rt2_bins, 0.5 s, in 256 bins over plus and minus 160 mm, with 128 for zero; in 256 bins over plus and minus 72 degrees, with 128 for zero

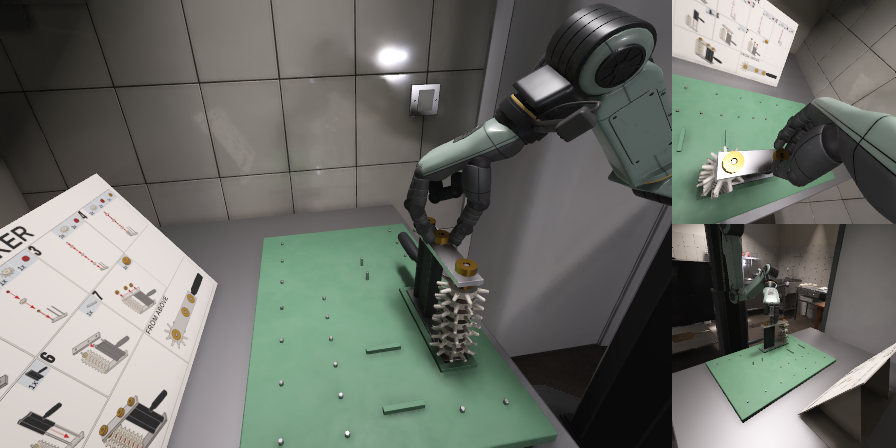R 481 71 191, 0 0 -100, 88 -47 0, 17, tips 20 38 149, 31 72 150, 8 75 150, -13 51 68. Base. Camera 631 481 422, 2 -89 -46, -100 0 -4

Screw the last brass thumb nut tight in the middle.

0 128 128 128 129 128 101 250 127 127 128 128 128 128 128 128 128 128 128 128 128 128 128
